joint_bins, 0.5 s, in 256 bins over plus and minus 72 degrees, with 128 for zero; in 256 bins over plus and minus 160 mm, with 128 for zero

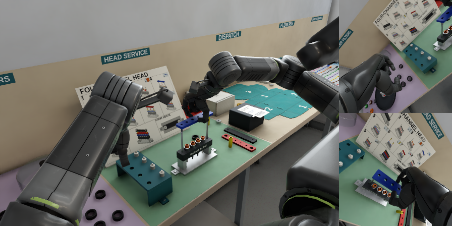R joints 112 25 -80 106 69 -98 75, 502 -48 1015, 0 -7 -100, 100 1 0, 15, tips 17 26 107, 17 66 108, 6 45 63, -10 42 56, -22 42 51. L joints 137 71 -98 121 91 -80 43, 437 273 1051, 0 0 -100, -99 17 0, 12, tips 18 -28 107, 17 -66 108, 7 -43 74, -10 -40 66, -22 -39 59. Torso joints 199. Base. Camera -10 476 1390, 70 -57 -43, -64 -77 -4

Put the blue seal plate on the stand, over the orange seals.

127 128 128 129 127 129 128 0 128 128 128 128 128 128 128 128 128 128 128 128 128 128 128 128 128 128 128 128 128 128 32 128 128 128 128 128 128 128 128 128 128 128 128 128 128 128 128 128 128 128
